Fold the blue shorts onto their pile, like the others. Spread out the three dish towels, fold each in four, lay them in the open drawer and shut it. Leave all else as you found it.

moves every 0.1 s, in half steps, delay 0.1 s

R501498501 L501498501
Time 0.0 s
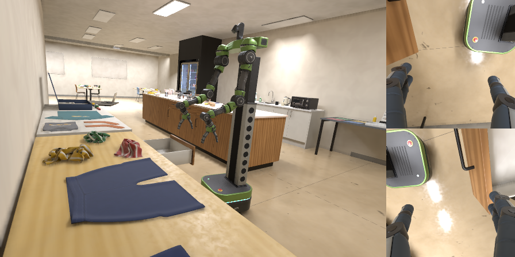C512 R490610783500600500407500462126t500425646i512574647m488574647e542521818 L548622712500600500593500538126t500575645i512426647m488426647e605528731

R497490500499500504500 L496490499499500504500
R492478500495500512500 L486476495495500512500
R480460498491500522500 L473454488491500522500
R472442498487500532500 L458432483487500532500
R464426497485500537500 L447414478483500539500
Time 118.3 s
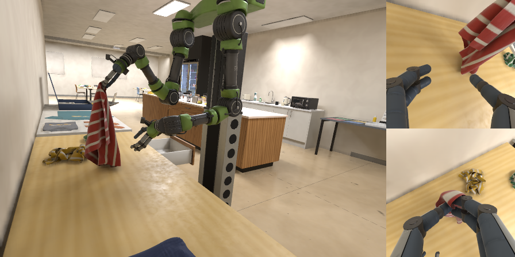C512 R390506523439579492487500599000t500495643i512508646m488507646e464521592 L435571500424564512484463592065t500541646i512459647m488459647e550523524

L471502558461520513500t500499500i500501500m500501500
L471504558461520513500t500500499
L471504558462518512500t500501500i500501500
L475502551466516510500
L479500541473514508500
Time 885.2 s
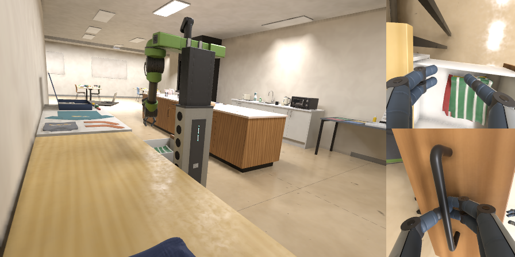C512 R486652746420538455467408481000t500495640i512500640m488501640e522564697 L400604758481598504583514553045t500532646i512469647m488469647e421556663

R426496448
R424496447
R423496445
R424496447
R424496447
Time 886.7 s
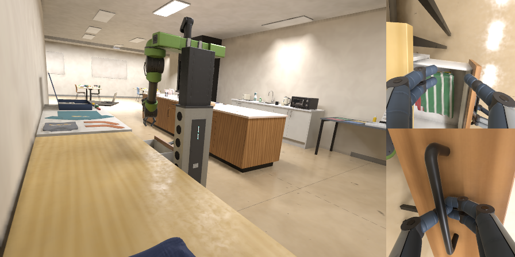C512 R448652722419538455467407482000t500495641i512500641m488501641e526564686 L400604758481598504583514554045t500532646i512469647m488469647e421556663

R426494448t500518490
R426494448i500493497
R426494448
R426494448
R424496450
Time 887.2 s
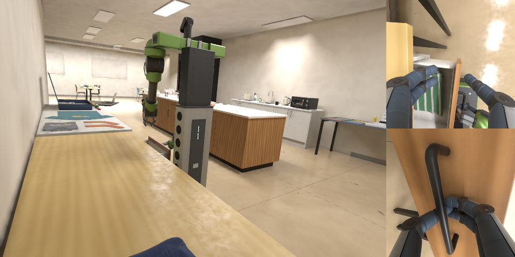C512 R435652714419538455467407482000t500495641i512499641m488500641e526564688 L400604758481598504583514554045t500532646i512469647m488469647e421556663

R424496450
R424494450
R424494450
R430494452
R437494456
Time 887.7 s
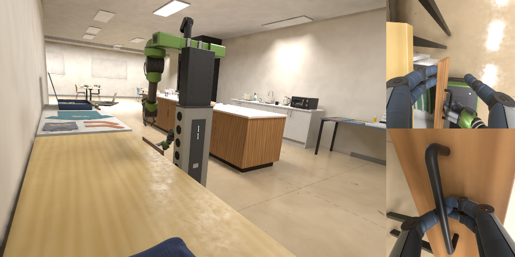C512 R422652706419538455467407482000t500495641i512499641m488500641e522564692 L400604758481598504583514554045t500532646i512469647m488469647e421556663

R445494463
R452494467
R458494472
R465494476
R474494481
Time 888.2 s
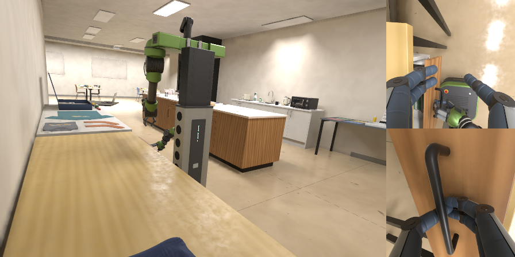C512 R413652700419538455467407482000t500495641i512499641m488500641e516564695 L400604758481598504583514554045t500532646i512469647m488469647e421556663

hold
hold
hold
hold
R484494488
R479494484
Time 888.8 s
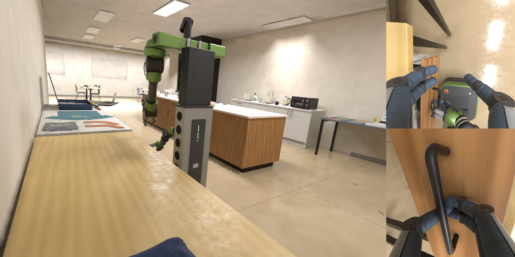C512 R411652699419538455467407482000t500495641i512499641m488500641e516564695 L400604758481598504583514554045t500532646i512469647m488469647e421556663

R471494479
R465494476
R461494472
R459494471
R462494473
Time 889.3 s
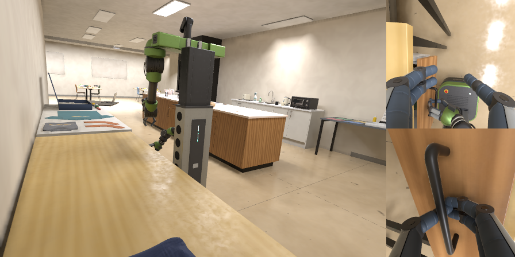C512 R407652696419538455467407482000t500495641i512499641m488500641e513564696 L400604758481598504583514554045t500532646i512469647m488469647e421556663

R465494476
R468494479
R471494481t500518490
R475494483
R478494485
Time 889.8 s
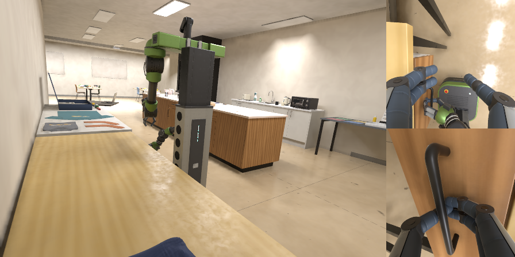C512 R403652693419538455467407482000t500495641i512499641m488500641e509563696 L400604758481598504583514554045t500532646i512469647m488469647e421556663

hold
R484494488501500501500i500493497
hold
hold
hold
R481494488
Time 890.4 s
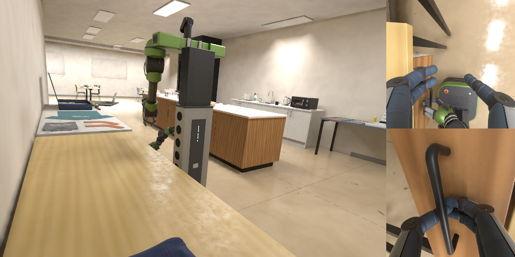C512 R402652693419538455467407482000t500495640i512499641m488500641e509563696 L400604758481598504583514554045t500532646i512469647m488469647e421556663

R480494487
R478494485
Rt500518491
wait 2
R484494488t500515493i500495498m500495498
R488494492t500513495i500497499m500496499
R496494496t500508497i500500501m500499500
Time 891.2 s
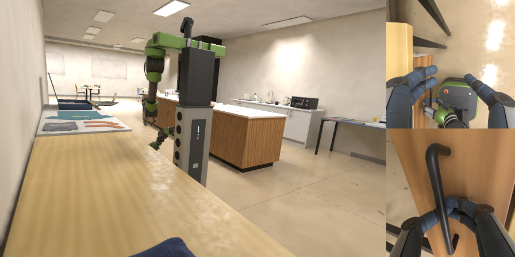C512 R402652693419538455467407482000t500496640i512499641m488501641e508563696 L400604758481598504583514554045t500532646i512469647m488469647e421556663

R500494500t500497502i500509504m500508503
R503496500t500490504i500514505m500513504
R503496503t500488504i500516505m500514505
R503496503t500488503i500518505m500516505
R502496504t500494501i500518505m500516505
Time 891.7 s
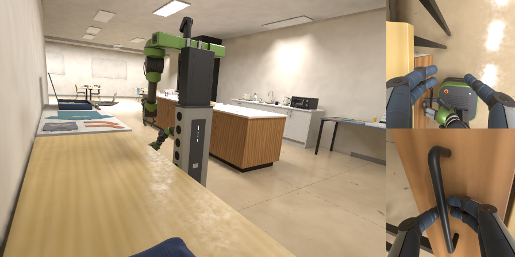C512 R403652693419538455467407481004t500485645i512505643m488507643e510563696 L400604757481598505583514554045t500532646i512469647m488469647e421556663

R500496503t500496500i500520505m500518504
R499498501t500497500i500521504m500518503
R499496501t500496500i500521504m500519503
R497496500t500496500i500521503m500518502
R497494500t500496500i500520503m500517502
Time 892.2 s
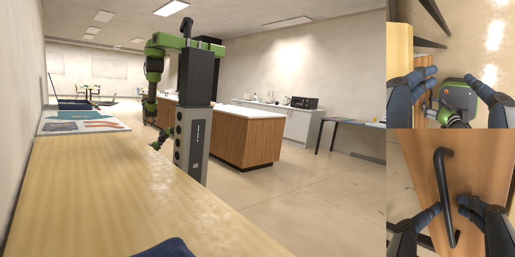C512 R405652695419538455467407482025t500478645i512520645m488521646e511564696 L400604757481598505583514554045t500532646i512469647m488469647e421556663

R497494500t500496500i500521502m500517501
R497494500t500497500i500520502m500515502
R496494502t500496500i500520502m500515501
R496496502
R496496502t500495500i500518501m500513501
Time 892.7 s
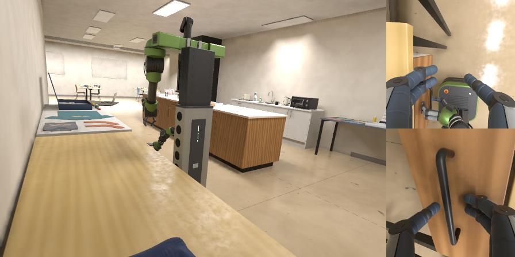C512 R406652695419537455467407482044t500472645i512531646m488534646e512564696 L400604757481598505583514554045t500532646i512469647m488469647e421556663

R497496500m500510501
R497494500t500496500i500517501m500510501
R500494503i500514501m500508501
R504494504t500497500i500514501m500507500
R512492508i500511501m500504500
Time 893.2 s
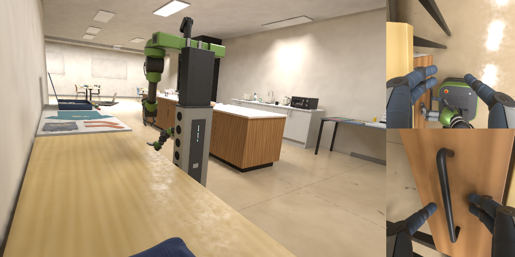C512 R407651696419537455468407482055t500467645i512539647m488540647e513564696 L400604757481598505583514554045t500532646i512469647m488469647e421556663

R519490512i500506500m500503499
R525488517t500505499i500493499m500494499
R532488518t500511497i500483498m500487498
R542482525t500517495i500479497m500482498
R551476530t500491501i500501500m500500501
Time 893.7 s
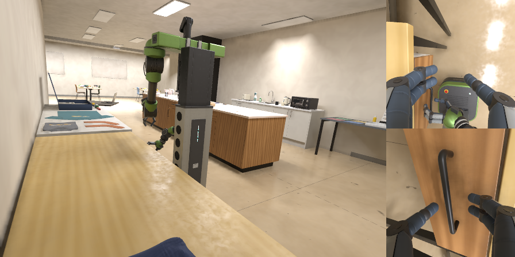C512 R411649699419538455467407481044t500473644i512534646m488535646e517564694 L400604757481598505583514554045t500532646i512469647m488469647e421556663

R561470537t500485503i500507501m500506501
R565466538t500489503i500504501m500503501
R570464539t500492500i500505500m500505500
R570464539i500504500
R570464539t500495500i500505500m500505500
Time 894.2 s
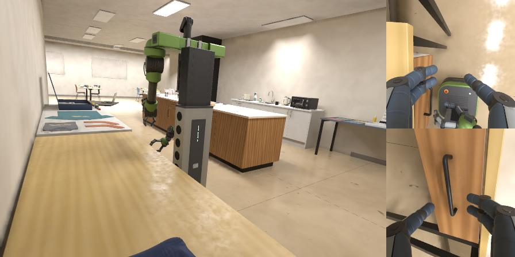C512 R423644706419538455467407481058t500462645i512537646m488537647e526564690 L400604757481598505583514554045t500532646i512469647m488469647e421556663

R565466538
R548476528m500502500
R528486514t500499500
hold
hold
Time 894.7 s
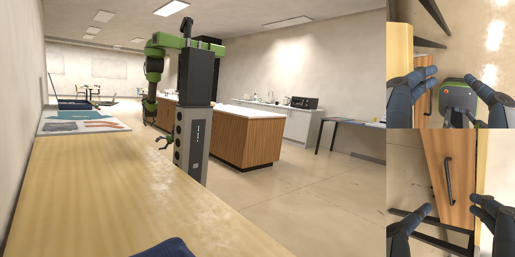C512 R433639712419537455467407481065t500458645i512540646m488540646e532563684 L400604757481598505583514554045t500532646i512469647m488469647e421556663

hold
hold
hold
hold
hold
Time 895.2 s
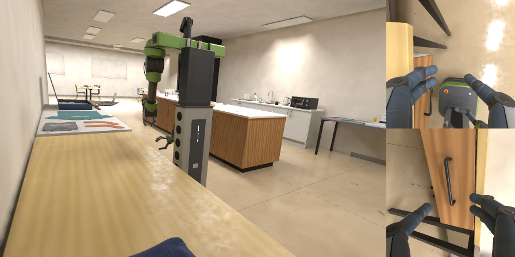C512 R433638712419537455467407482065t500458645i512540646m488540646e532563684 L400604757481598505583514554045t500532646i512469647m488469647e421556663

hold
hold
hold
hold
hold
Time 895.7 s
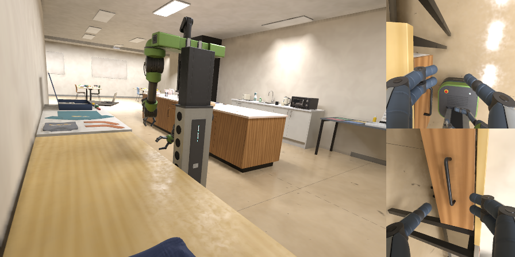C512 R433639712419537455467407482065t500458645i512540646m488540646e532563684 L400604757481598505583514554045t500532646i512469647m488469647e421556663

done
